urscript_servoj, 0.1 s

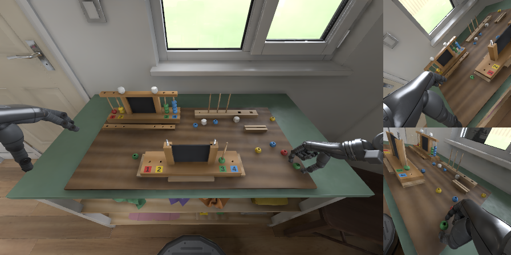R joints 113 92 -117 101 124 -52 -29, 408 -394 27, -18 31 -93, 87 50 0, 19, tips 15 23 124, 15 70 125, 6 43 74, -10 40 66, -21 39 59. L joints 111 94 -67 133 97 -82 27, 354 332 223, 0 0 -100, -97 26 0, 96, tips 15 12 123, 21 -106 124, 4 -106 125, -13 -107 122, -28 -104 102. Torso joints 185. Base. Head 0 37. Camera 157 0 488, 69 0 -72, 0 -100 0
servoj([1.9747, 1.6013, -2.0355, 1.7713, 2.1628, -0.9055, -0.5133]) # right
rq_move(205) # right
set_thumb([0.015, 0.023, 0.124]) # right
set_index([0.015, 0.070, 0.125]) # right
set_middle([0.006, 0.043, 0.074]) # right
set_ring([-0.010, 0.040, 0.066]) # right
set_little([-0.021, 0.039, 0.059]) # right
servoj([1.9305, 1.6321, -1.1692, 2.3202, 1.6892, -1.4359, 0.4733]) # left
rq_move(0) # left
set_thumb([0.015, 0.012, 0.123]) # left
set_index([0.021, -0.106, 0.124]) # left
set_middle([0.004, -0.106, 0.125]) # left
set_ring([-0.013, -0.107, 0.122]) # left
set_little([-0.028, -0.104, 0.102]) # left
set_torso([0.185])
set_base([0.000, 0.000, 0.0000])
set_head([-0.0009, 0.6472])

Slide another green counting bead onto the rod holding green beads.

servoj([1.9789, 1.6048, -2.0277, 1.7768, 2.1589, -0.9141, -0.5040]) # right
rq_move(231) # right
set_thumb([0.015, 0.030, 0.123]) # right
set_index([0.016, 0.064, 0.124]) # right
set_middle([0.006, 0.043, 0.071]) # right
set_ring([-0.010, 0.040, 0.063]) # right
set_little([-0.020, 0.039, 0.057]) # right
set_base([0.000, 0.000, 0.0001])
